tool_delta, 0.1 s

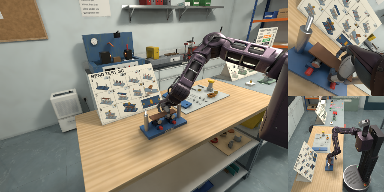R 79 403 605, -1 100 5, -43 -5 90, 20, tips 15 16 91, 19 60 92, 5 38 52, -9 36 47, -18 35 43. Base. Camera 472, -3 43 90, 100 6 0

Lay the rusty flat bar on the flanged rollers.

R500500507500500500485t504518493i499481490m500500500r500499500l500500500 B500500500
